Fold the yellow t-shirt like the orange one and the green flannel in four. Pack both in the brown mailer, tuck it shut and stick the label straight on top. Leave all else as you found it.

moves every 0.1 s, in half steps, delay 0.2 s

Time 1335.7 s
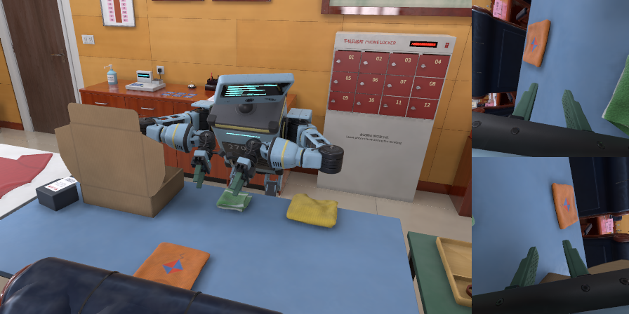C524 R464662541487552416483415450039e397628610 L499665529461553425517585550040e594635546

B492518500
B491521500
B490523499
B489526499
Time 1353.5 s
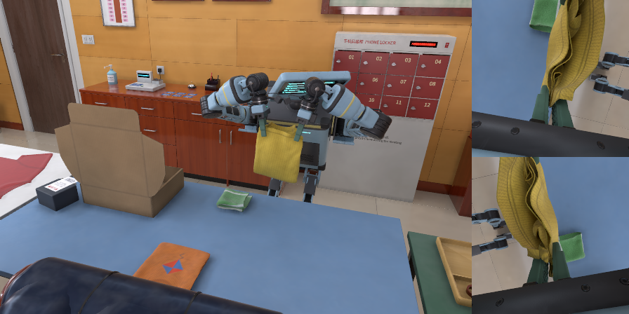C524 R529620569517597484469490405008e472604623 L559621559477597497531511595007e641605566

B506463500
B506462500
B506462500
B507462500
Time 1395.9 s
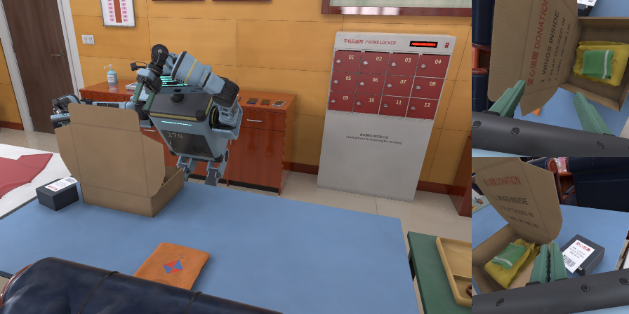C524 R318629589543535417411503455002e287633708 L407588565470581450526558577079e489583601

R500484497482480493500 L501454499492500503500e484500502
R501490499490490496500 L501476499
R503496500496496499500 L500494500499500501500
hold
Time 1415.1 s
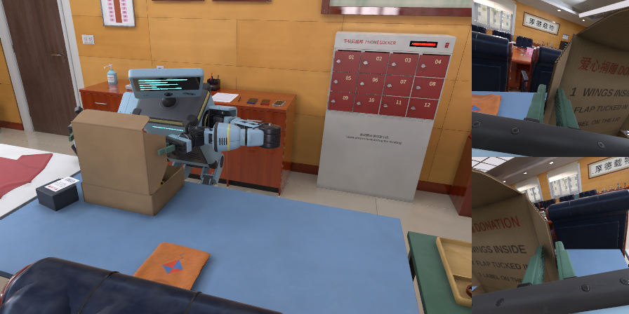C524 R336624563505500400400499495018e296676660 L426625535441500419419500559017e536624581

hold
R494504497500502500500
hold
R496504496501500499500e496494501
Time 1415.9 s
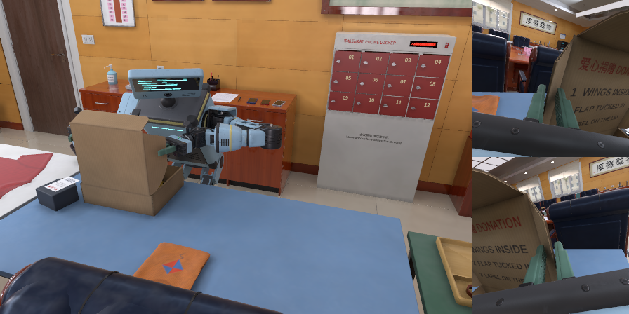C524 R336624562506500400400500494015e295674661 L426626534436500423423500564017e538625582

R500500500500500500503e497496503 L500500500500500500500
Re480474511
Re468454519
R500500500e466444523
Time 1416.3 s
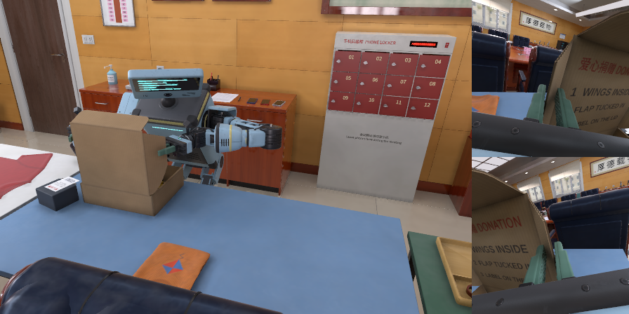C524 R336624562507500400400500493018e295675661 L426626534436500423423500564017e538625582

Re469440523
R500500500e473444521
Re476444519
Re479446519
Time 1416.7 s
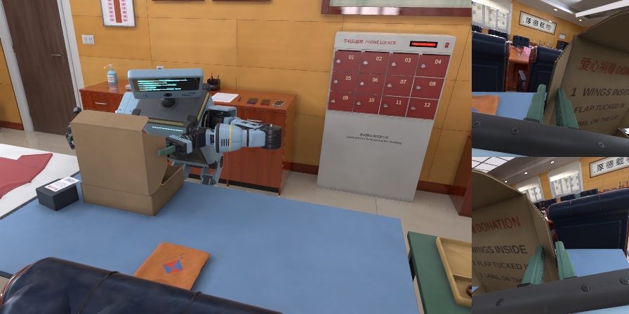C524 R336624562507500400400500493018e286660667 L426626534436500423423500564017e538626582

Re483450514
R500500500500502500500e486452511
Re490456507
R500500500e490458513
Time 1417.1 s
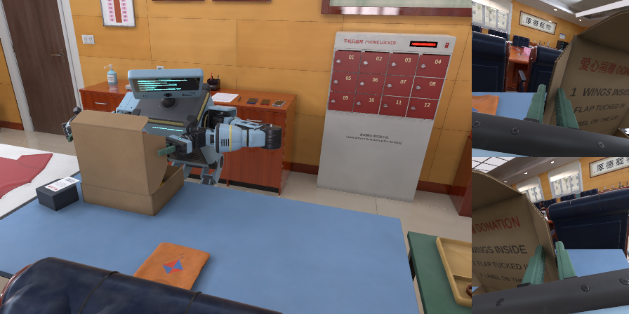C524 R336624562506500400400500494018e283649670 L426626534436500423423500564017e538626582

Re493460510
Re493462510
Re494462509
Re496464507
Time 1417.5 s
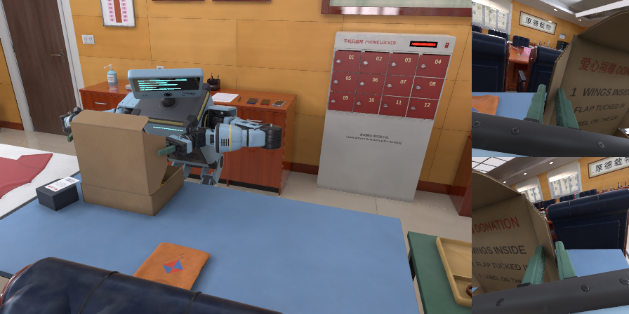C524 R336624562506500400400500494018e281642672 L426626534436500423423500564017e538625582

Re496466507
Re499466504
Re500468503
Re500470503
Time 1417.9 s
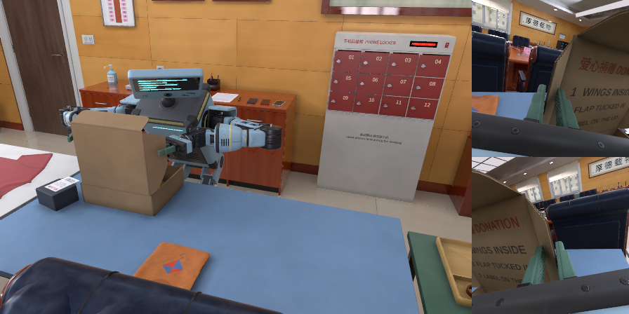C524 R336624562506500400400499494018e281634673 L426626534436500423423500564017e538626582

hold
R500500500
hold
hold
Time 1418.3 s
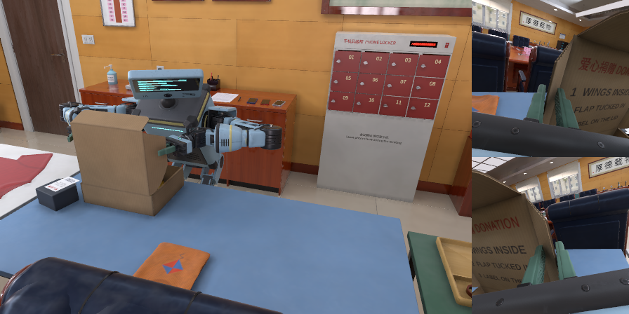C524 R336624562506500400400499494018e281629674 L426626534436500423423500564017e538626582

R503500503500506500500 L497500506499494499503
R507500504499510499504e504494482 L493502513500490497505
R521500504499508499500e507490470 L480502520501492499500
R534500503500508500500 L470500524500494500503
R533502501503512500500 L473502521500488500500
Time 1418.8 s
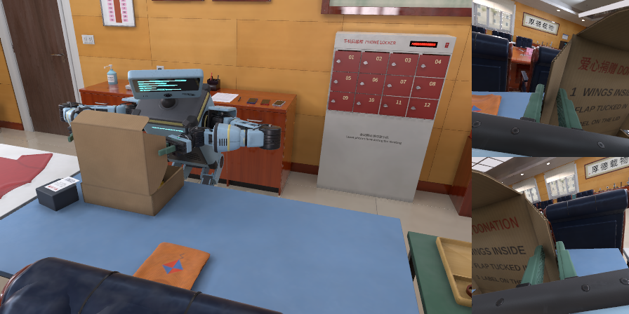C524 R337624562502499400400500498022e281628671 L425626535440501420420500560022e535625579

R525502500500518500508 L482502513500480500506
R521500498500516500500 L483502511500482500500
R521500498500512500509 L482502510500490500508
R523500500 L480502511500494500500e465486482
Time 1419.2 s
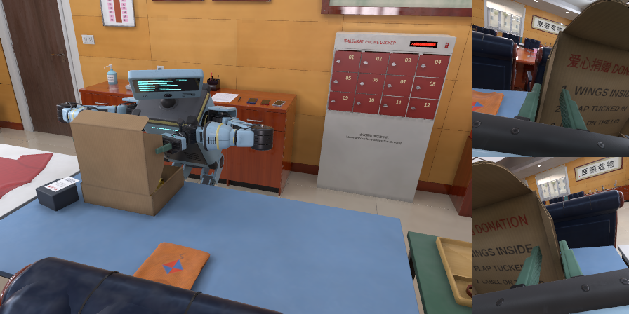C524 R343624563493500400400500507031e283626662 L421626539447500415415501553032e526623574

R525500500500500500510 L482502513500500500510
R523500500500490500500 L480500514500510500500
R524500501500482500506 L482500516501518499507
R521500501500476500500 L483500517501524499500
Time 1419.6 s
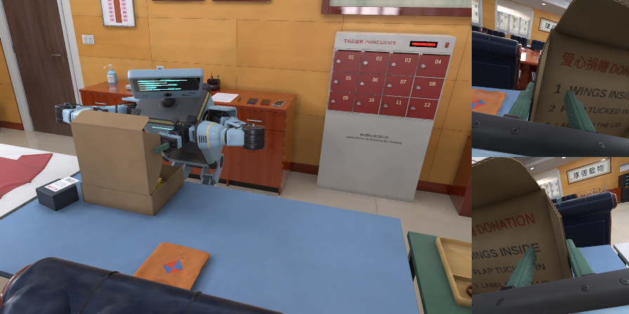C524 R348624563489500401401500511050e286625655 L417626542450500413413501550051e519622570

R520500503500472500503 L485500516500528500500
R518500504500470500500 L486500514500532500500
R516500504500468500500 L489500511500534500500
R511500503500464500500e488502550 L494500509500536500500e548504531
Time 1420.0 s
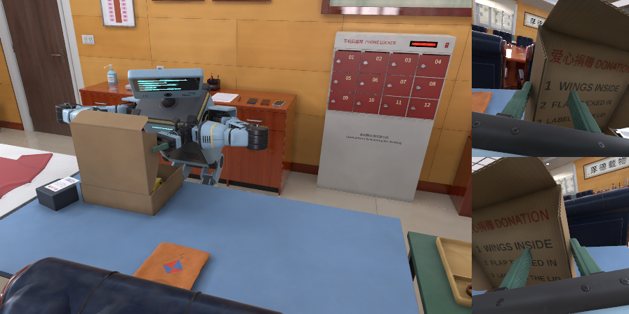C524 R351624563504500400400500496061e284627660 L414626545438501422422500562058e524623572

R507500504500464500500 L497500509500536500503
R504500504500478500500 L500500506500522500500
hold
L497500500
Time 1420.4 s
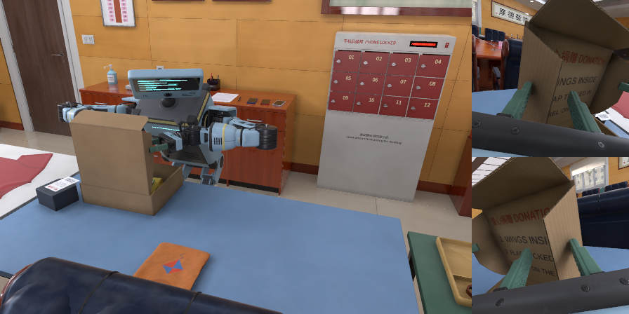C524 R353624564530500405405500470060e281628671 L413626547419500441441500581061e535625580

R501500499500498500500
hold
hold
R504504513500484500500 L504504513500518500500
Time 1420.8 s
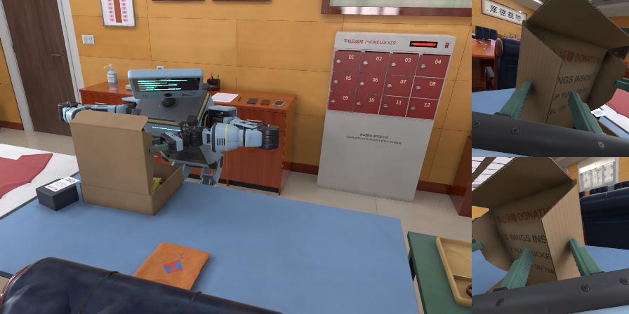C524 R354624565532500405405500468060e281628671 L413626547418501442442500582061e535625580

R506506528500468500500 L510508527500532500500
R507510538501464499500 L517512534500536500500
R509512540500462500500 L517514537499538499500
R510516541500462500500 L517516539501538499500
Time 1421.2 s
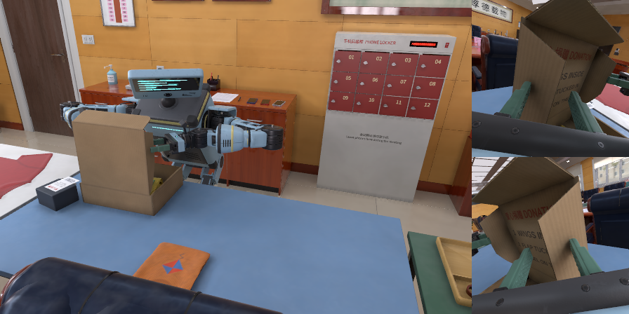C524 R354625569546500411411500454060e280629676 L415627551411500455455500589061e540627583

R509518542500462500500 L517520539501538499500
R509522542500464500500 L517522539500536500500
R510524541500466500500 L517526537501534499500
R509528540501470501500 L516528535501530499500
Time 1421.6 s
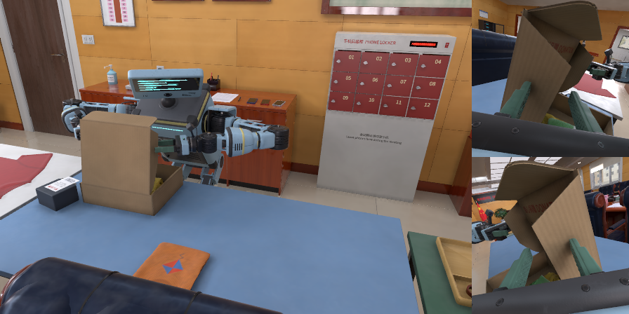C524 R355629579570499429429500430060e280627687 L420631560401500484484501599061e548630592

R509530537501474501500 L514528534500526500500
R510532532501480501500 L513530532500520500500
R512534531501484501500 L512532531501516499500
R510536530501488501500 L509534531501510499500
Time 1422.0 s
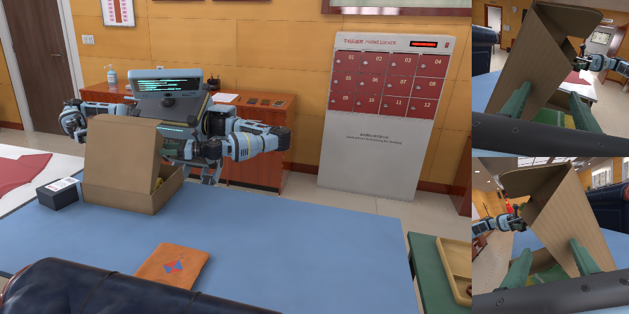C524 R357634587581499442442500419060e280628689 L424636567400500502502500600061e550632595

R510536527 L506536528500506497500
R511538525503496500500 L506538525
R511538523 L504540524500502500500
R511540520 L504540521
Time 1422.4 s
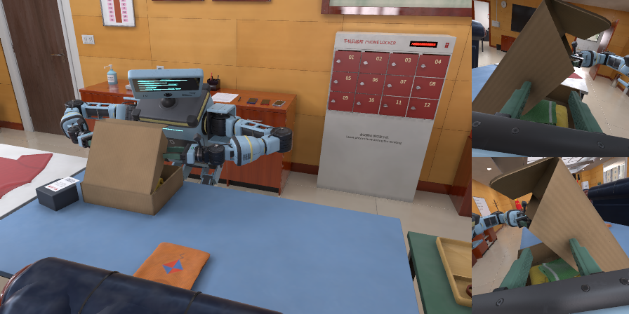C524 R358641593585500448448500415060e280631692 L426643573400501508508500600061e552634597

R509540517 L504540518
R507540516 L503538517
R507536513 L503534514
R506522506 L501522507
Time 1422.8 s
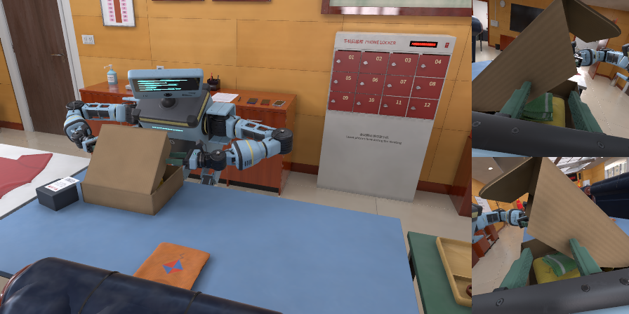C524 R360649598586499448448500414060e281633695 L428651578400500508508500600061e553637600

R503508500 L499508501
hold
hold
hold
R500508500 L500508500
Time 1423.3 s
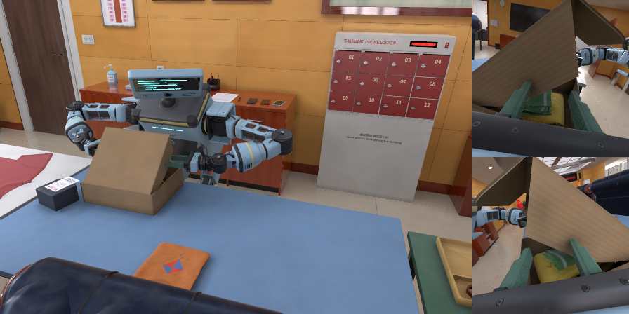C524 R361653600586500448448500414060e281634696 L428654579400500509509500600061e554638601

R500516503 L503516503
R499520504 L504518504
R497518506500500500500 L506518503
R497518506 L506518503
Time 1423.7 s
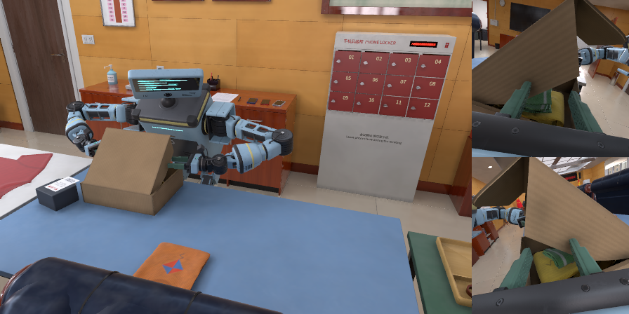C524 R360655600586500448448500414060e281635696 L429656580400500509509500600061e554639601

R500518506 L504518504
R500518506 L504518504
R499516504 L504516504
R499510504 L503510503
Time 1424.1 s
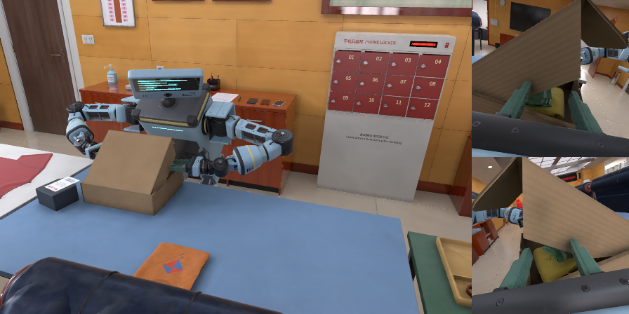C524 R360659602586499448448500414060e281636697 L430661580400500509509500600061e555640602

hold
hold
R501500499
hold
R500500500 L501500499
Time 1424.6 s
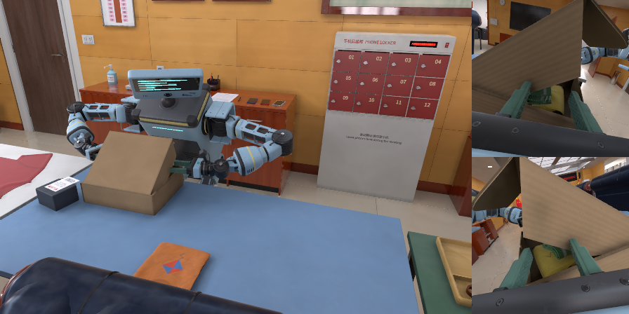C524 R359660602586500448448500414060e281636697 L431662581400500509509500600061e555640602

R496500501 L506500497
R492500503 L511500497
R487500504 L513500496
R487500504 L513500496
R484500504 L517500494
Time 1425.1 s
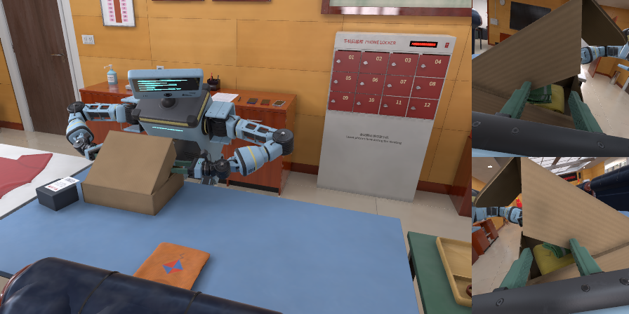C524 R358660603586500448448500414060e281636699 L433662580400500509509500600061e556639604

R482502504 L518500496
R487502504 L511500497
R496500501
hold
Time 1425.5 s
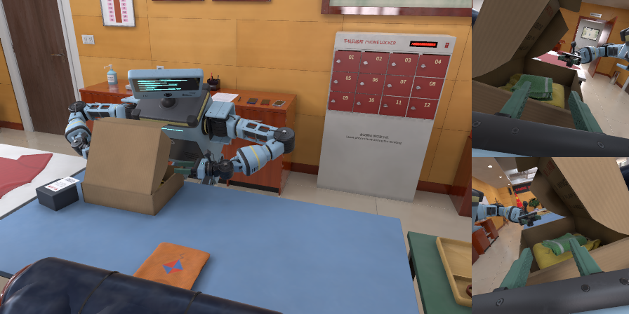C524 R354660604586500448448500414060e282636701 L436662579400500509509500600061e557638606

hold
hold
R496498501501500501488 L504496496500500497484
R477490506506504508500 L522478474500504492500
R458482512509508514477 L538456453498506484478
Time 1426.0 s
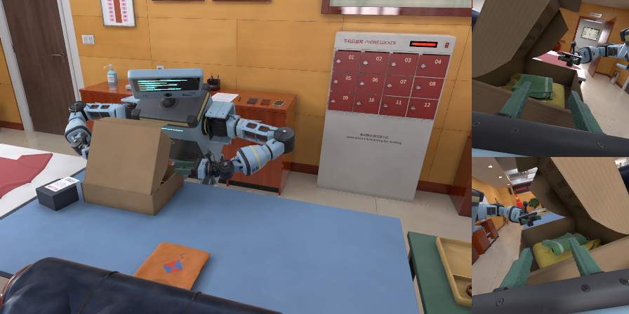C524 R354660604586500448448500414060e282636701 L436662579400501509509500600058e557638606

R453478513510508518500 L536448446498506482500
R456480510513508518491 L522452443498506482488
R466482506513508518500 L508452438498508482500
R475484503513508518494 L495452434498508482491
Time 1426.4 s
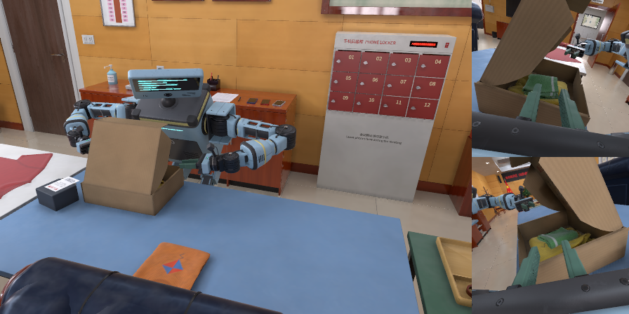C524 R346656606582513444444500417029e284636710 L443653569402512513513500599022e558635608

R480486500514508517500 L485454429497508483500
R483488500514506517495 L477456427497508483491e453474428
R484488502514504517500 L473458428497506480500e444466428
R486486500516506518495 L467460431497506480500
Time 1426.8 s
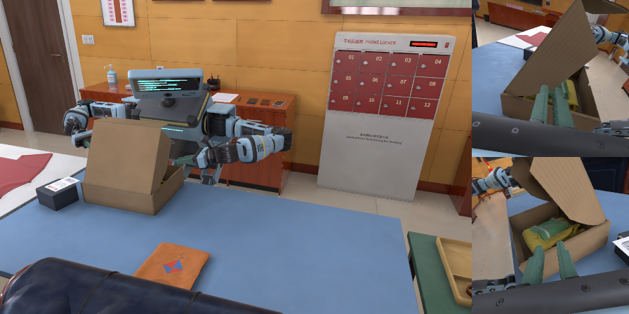C524 R340653607576530442439500421016e286635715 L441643554405526519520500598002e552633597

R486488500516506518500 L450466440496508482500
R487490499514506517496 L433472451494508480500
R487492499514506517500 L426482478494504483500
R490492499514506517495 L428492508497502489500
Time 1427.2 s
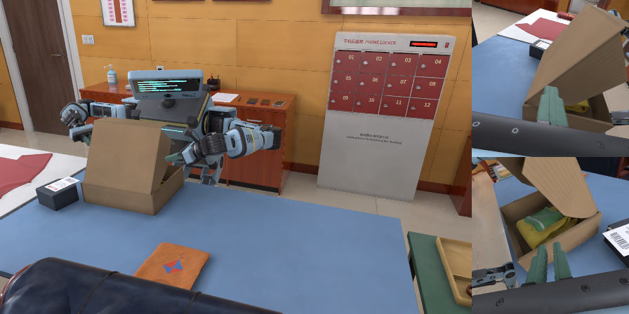C524 R336650607567548443435500424004e285634713 L430634538413542524526500596000e533624578

R494492500514506517500 L424502529
R494494500514506517500 L422508536499500499500
L451508524
R497498500503500503500 L483502509500500500500
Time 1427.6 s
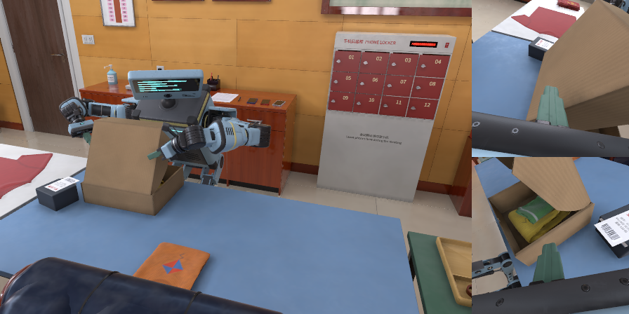C524 R335649607557563447432500427000e284633709 L413634543415548524528500596000e523620572

L501500501
R501500499500500500500
hold
L500502503
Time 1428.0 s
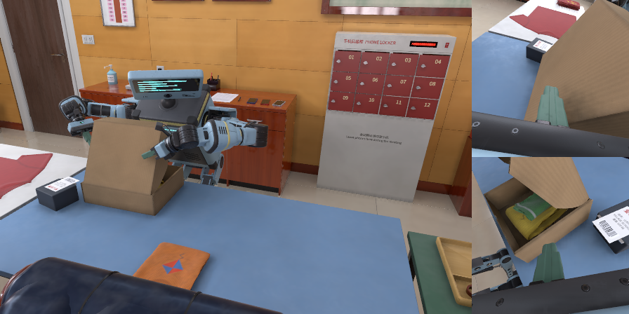C524 R334648607556564448432500427000e283633708 L411634544416548524528500596000e522620572

L504506513
L509512523
L509514525500496494500
L507514527497492489500
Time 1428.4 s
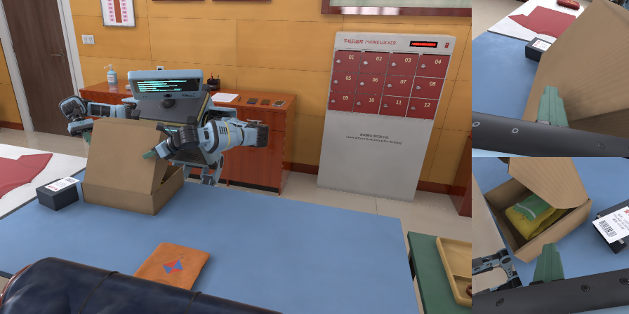C524 R334649607556564447432500427000e283633708 L412636547415548524528500596000e524620573

L507512527496492487500
L509518528498492484500
L509522528498492484500
L509526528497492483500
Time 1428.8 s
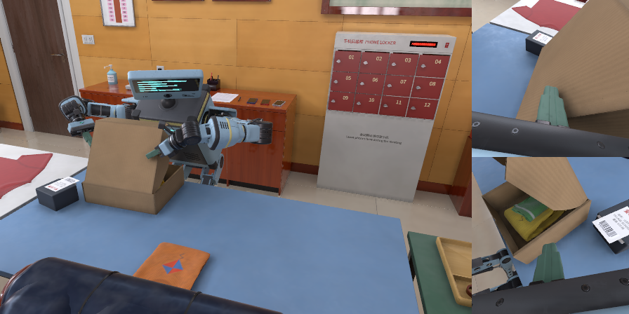C524 R334649607556564447432500427000e283632708 L414638552418555517521500598000e527617576

R500500500 L506528525498492482500
L506522523498492484500
L506524523498492484500
L507524521498490484500
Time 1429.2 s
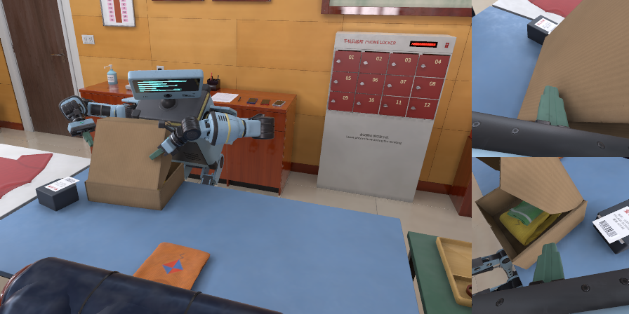C524 R334649607556564447431500427000e283633708 L415642557424563512515500599000e529614578

L507524518498492484500
L506522517500494486500
L503520514500494489500e494478503
L503520514500494489500
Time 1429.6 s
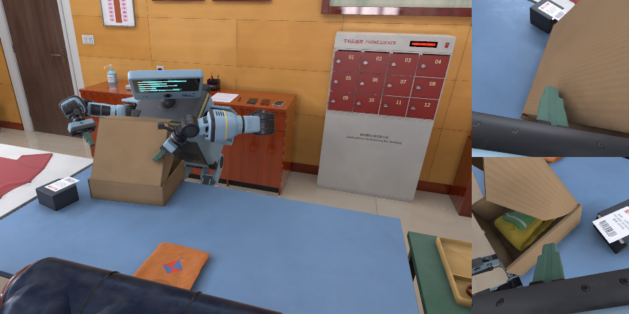C524 R334649607556564447432500427000e283633708 L417646561430571506509500600000e529610579

L503514508499496493500
hold
hold
hold
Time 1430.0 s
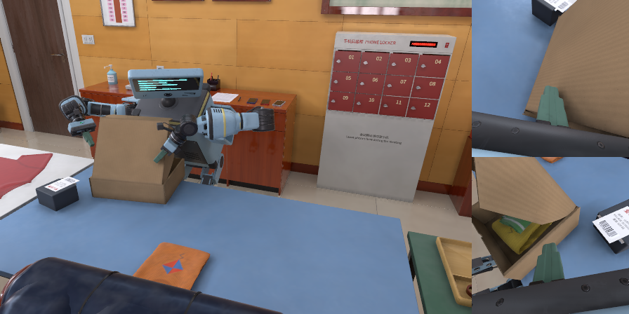C524 R334649607556564447431500427000e283632708 L417648563434575503505500600000e529606580

hold
R497498489494490497510 L496504499499510504500
R493496479490478493509 L493502493496520513500
R491498475489474492500 L491500492496522518500
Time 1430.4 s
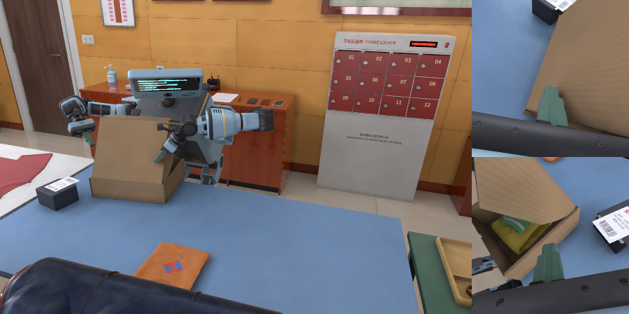C524 R334648607557564448432500426000e283632708 L417649563434575504506500600000e529607580

R494498477486474492505 L493494490496522518500
R494496480486476492500 L496492493494524517500
R494494483487476493504 L497492494494524517500
R496494484487474493500 L499492496496524518500
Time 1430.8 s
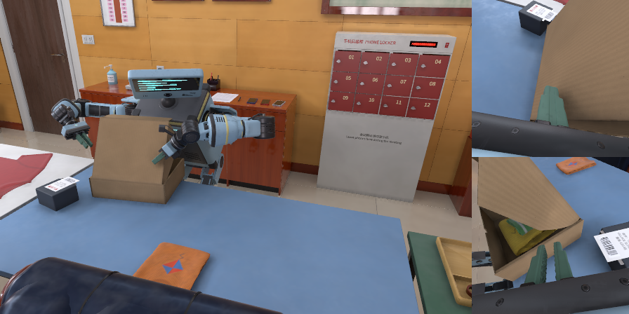C524 R333648602570555454448496415013e282632703 L416648562426566514523505597000e530613578

R497494486487474493504 L500490497496524518500
R499496487487476493500e494494466 L501490499496522518500
R500494489489476492504e494492466 L501490499496522518500
R500494492489474492500 L503490497496524518500
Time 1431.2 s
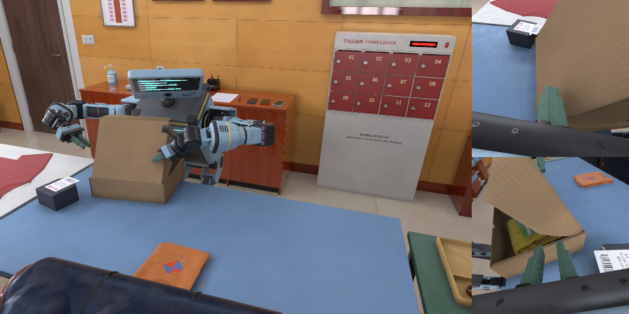C524 R332647598581547464465490407021e281632695 L416646561421556526539512591000e530620577

R500494492486474492504 L503492497496524518500
R501494493486476492500 L504488499496524518500
R503492494487476493505 L507488501496524518500
R504492496487476493500 L507488501494522517500
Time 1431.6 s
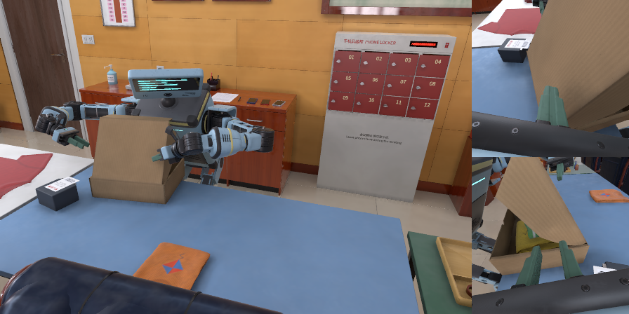C524 R332645596589538477482482403029e280631687 L416644560420546539552521583000e529626575

R504492496489474492504 L508488500496522516500
R504492496489474492500 L508488500497524517500
R506492497487476493504 L510488499496522518510
R506492500487476493500 L511486500496518516507
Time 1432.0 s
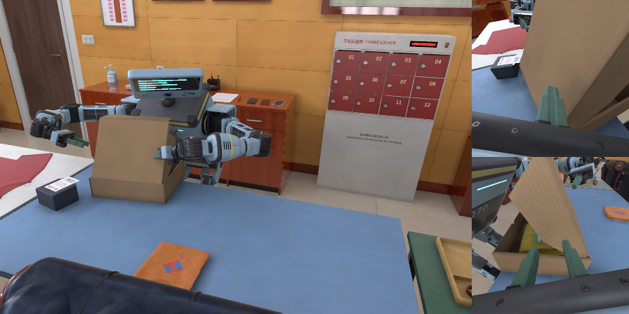C524 R333643595595531491500473404038e280632679 L418641560422536551562532572000e526630573

R506490500489474492504 L518484501497514514513
R507490499489474492500 L533480507499504510500
R508490500487476493505 L548474514501494507525
R510488501487476493500 L558470524501490507500
